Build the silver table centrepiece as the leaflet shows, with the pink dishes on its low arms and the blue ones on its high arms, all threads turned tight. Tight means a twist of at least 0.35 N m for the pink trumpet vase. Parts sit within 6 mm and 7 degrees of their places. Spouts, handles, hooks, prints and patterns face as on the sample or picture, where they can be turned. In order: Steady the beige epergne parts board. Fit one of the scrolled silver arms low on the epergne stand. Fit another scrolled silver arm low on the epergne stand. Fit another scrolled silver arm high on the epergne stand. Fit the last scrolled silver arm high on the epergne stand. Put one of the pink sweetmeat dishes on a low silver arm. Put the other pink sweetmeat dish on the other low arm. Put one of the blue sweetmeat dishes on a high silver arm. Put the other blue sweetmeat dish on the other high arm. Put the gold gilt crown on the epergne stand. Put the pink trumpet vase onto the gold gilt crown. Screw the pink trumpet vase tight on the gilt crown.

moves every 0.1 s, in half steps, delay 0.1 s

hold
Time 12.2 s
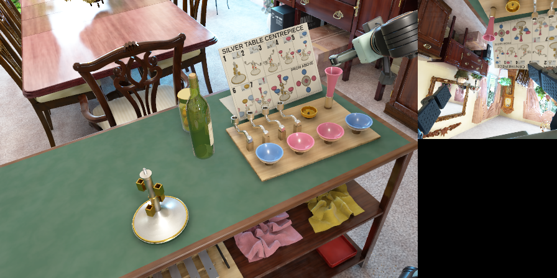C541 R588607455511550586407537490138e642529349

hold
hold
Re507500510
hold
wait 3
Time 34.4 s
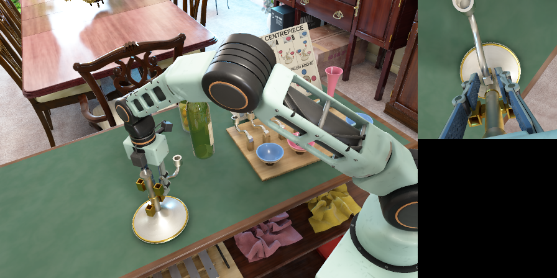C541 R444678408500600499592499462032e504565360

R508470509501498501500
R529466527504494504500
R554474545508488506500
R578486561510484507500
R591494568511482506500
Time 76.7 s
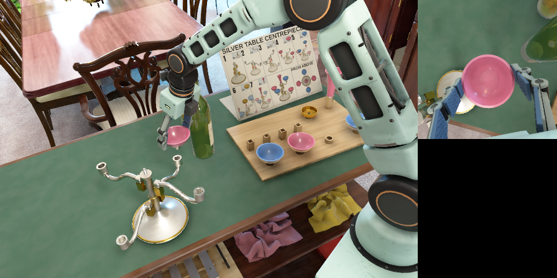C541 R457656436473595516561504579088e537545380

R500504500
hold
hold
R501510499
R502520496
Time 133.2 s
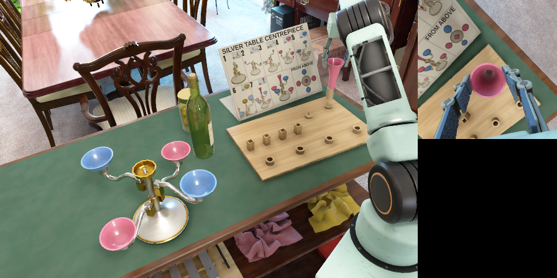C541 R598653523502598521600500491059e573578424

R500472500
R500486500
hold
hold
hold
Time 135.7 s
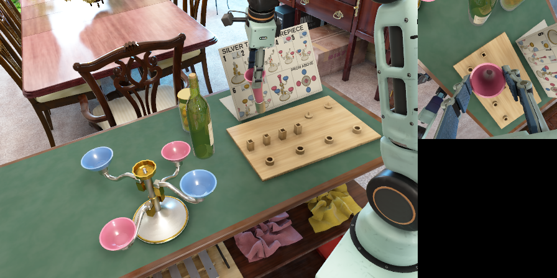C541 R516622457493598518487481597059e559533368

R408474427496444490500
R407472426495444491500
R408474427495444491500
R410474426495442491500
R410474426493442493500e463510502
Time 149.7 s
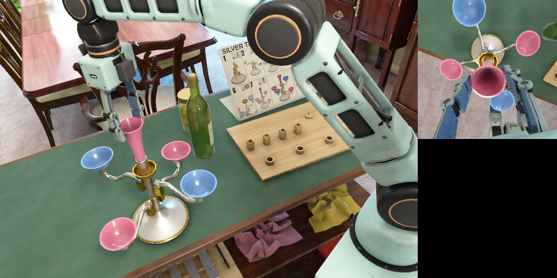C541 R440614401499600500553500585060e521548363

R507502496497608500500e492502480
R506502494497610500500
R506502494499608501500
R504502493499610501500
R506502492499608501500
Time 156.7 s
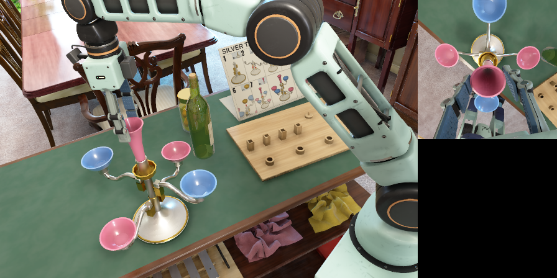C541 R440615400499600500521500598060e521549365

R509502497499610499500
R507502496499610499500
R507502496497610500500
R506502494499610501500
R506502492499610501500
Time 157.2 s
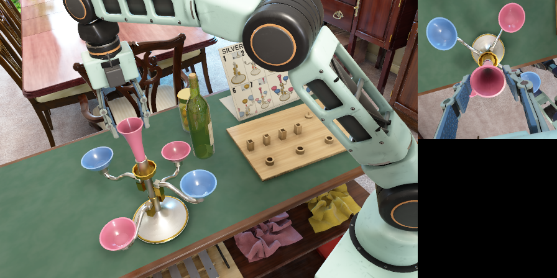C541 R441615401500600500595500531060e520549361

R506502492497612500500
R506502492497610500500
R503502492499612501500e491500476
R503502492499610501500
R502502490499612501500
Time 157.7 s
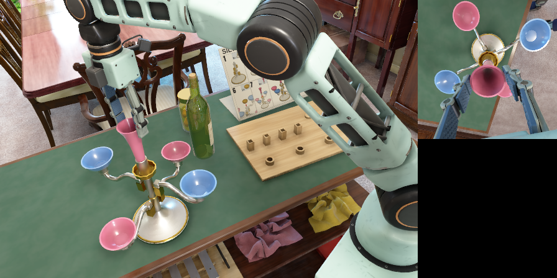C541 R442615401500600500573500432060e518550357

R500502492499610501500
R500502492500612500500
R499502493500608500500
R499502493500586500500
R499500496500562500500
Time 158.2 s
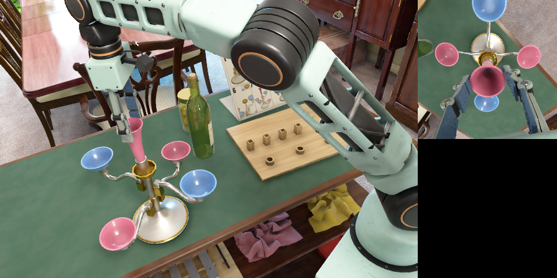C541 R442615400500600500481500402060e515551352

R499500496500532500500
hold
hold
R500500497500500500512
R500498497500496500500
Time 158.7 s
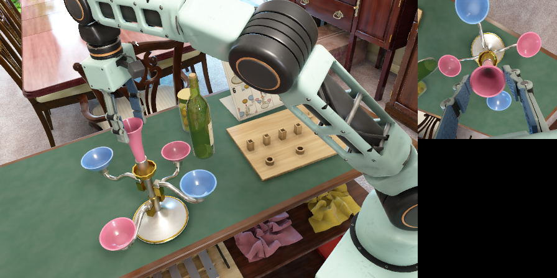C541 R442615400500600500461500408060e515551351

R499498499500476500500
R499500501500454500500
R500500503500426500500
R503500503500402500500
R501500501501390499500
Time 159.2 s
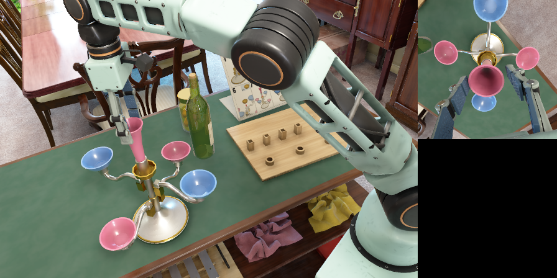C541 R442615399500600500504500400072e515551352

R499500501501390499500
R499500501500390500500
R500500503500388500500
R501500501500388500500
R497500500500388500500
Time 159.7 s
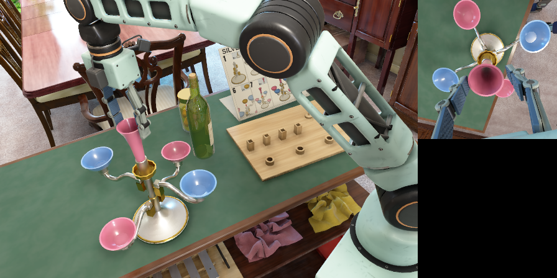C541 R442615400500600500589500454072e518549357

R497500500500390500500
R499500501500390500500
R500500500501390499500e503500509
R499500499501388499500
R499500499500390500500
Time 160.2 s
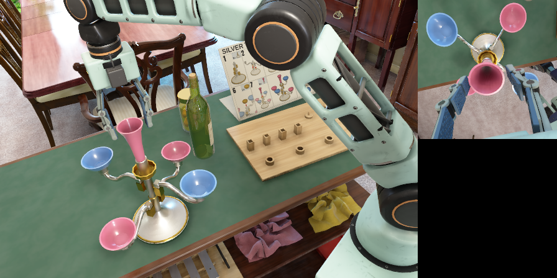C541 R441615400500600500584500554072e520548361

R500500500500392500500
R500500500501390499500
R499500499501388499500
R499502499499388499500
R501500499499388499500
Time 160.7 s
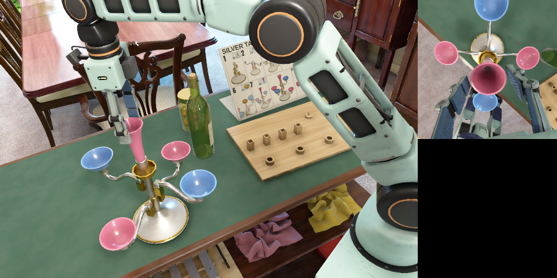C541 R441615400500600500495500600072e522548364

R501500499500392500500
R500500497501388501500
R500500500501390499500
R500500500501390499500
R500502500500388500500
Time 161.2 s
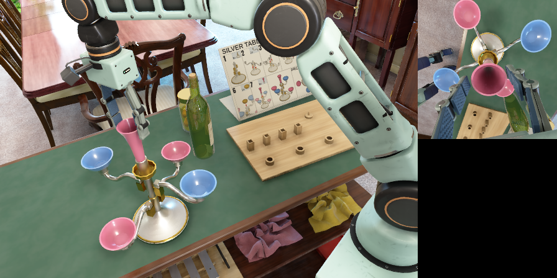C541 R441614399500600500411500547072e523548369

R501500499500390500500
R503500500500390500500
R501500501500394500500
R500500500500416500500
R500500500500442500483
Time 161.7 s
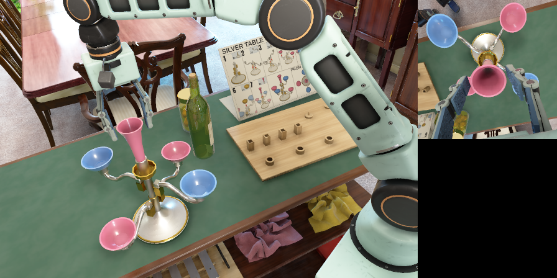C541 R441615399500600500414500449072e525549373

R500500500500468500500
hold
hold
hold
hold
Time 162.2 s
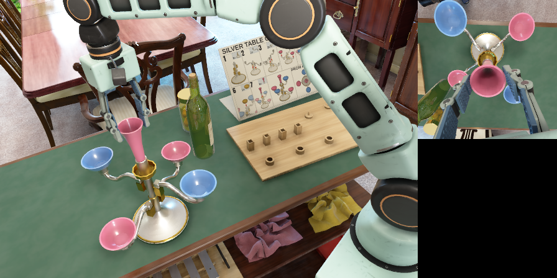C541 R442615400500600500426500433060e526549374

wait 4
R500500497
hold
hold
R499502496500522500500
R499504496500548500500
R497506497500576500500
R499506499500600500500e493498479
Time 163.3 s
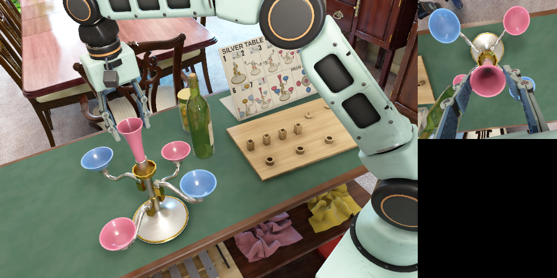C541 R441615399500600500412500453060e525549373

R499508499500610500500
R499508499499612501500
R500508500499614501500
R501506499499614501500
R503506500500616500500
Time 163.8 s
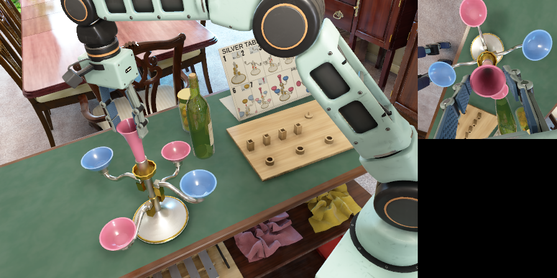C541 R441615399500600500414500552060e523549369

R503506500500612500500
R504506499500614500500
R504506499500614500500
R506506497500616500500
R507506496500614500500
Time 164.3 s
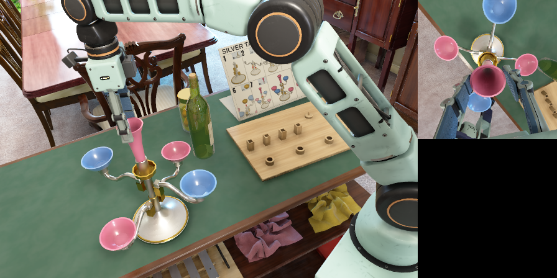C541 R440615400500600500503500600060e521549365

R507506496499612499500
R507506496497614500500
R506506494497616500500
R507506493497612500500
R506506492497614500500
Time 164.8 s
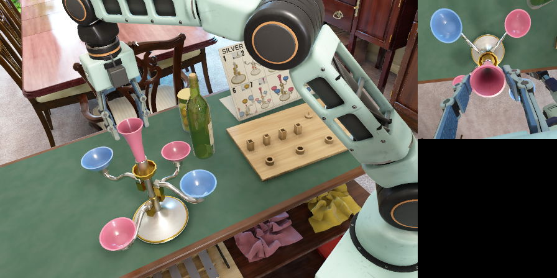C541 R441615401500600501589500546060e520549361

R506506492496614501500e492500477
R504506490497612503500e493500476
R504506490499612501500
R502506490499612501500
R502506490499614501500
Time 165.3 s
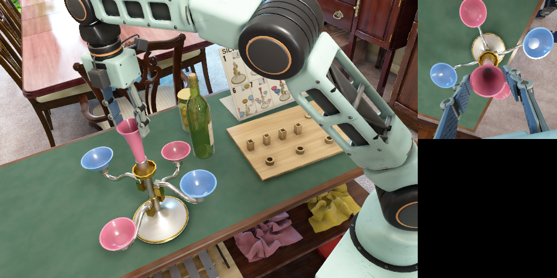C541 R441615401500600500584501445060e518549357

R502506490499612501500
R500506492500610500500
R500506492500588500500
R500506492500562500500
R499504493499534499500
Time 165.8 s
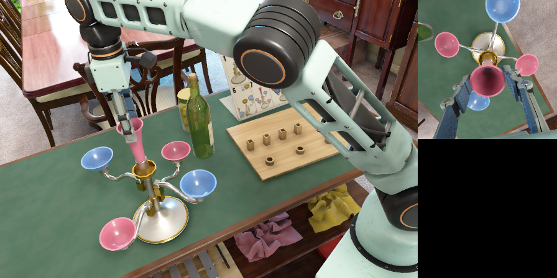C541 R442615400500600501506501400060e516550353

R499504493499512499500
hold
hold
R500502494500500500512
R499500496500496500500
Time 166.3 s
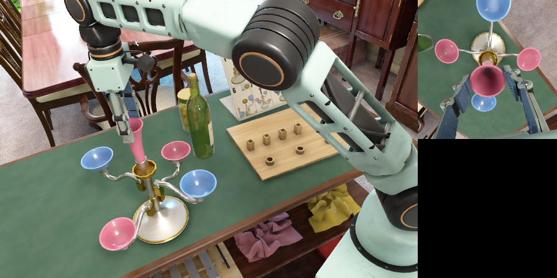C541 R442615400500600501497501400061e515551352

R499498499500478500500
R503498503499454499500
R503500503499424499500
R500500503500402500500
R499500501500390500500
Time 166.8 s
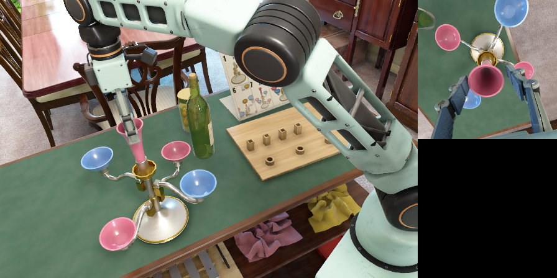C541 R442615400500600500540500408072e516550354

R499500501500388500500
R499500501500386500500
R499500501501390499500
R499500501501388499500
R499500501500390500500
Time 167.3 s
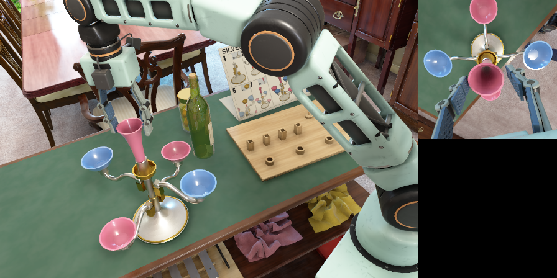C541 R441615400500600500599500489072e519549358

R500500500500388500500
R499500499500386500500
R499500499500388500500
R499502499500388500500e503500509
R500502500501388499500
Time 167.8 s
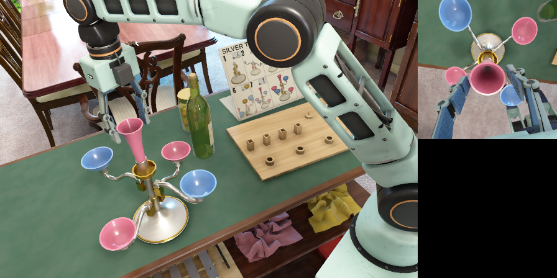C541 R441615400500600500558501581072e521548363

R499500499501388499500
R499500499501388499500
R501500499500388500500
R501500499500390500500
R501500499501388499500
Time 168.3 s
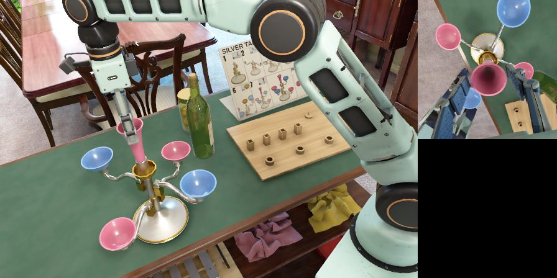C541 R441615400500600500458500591072e522548366

R500500500501390499500
R501500499500392500500
R501500499500414500500
R500500500500438500483
R499500499500468500500
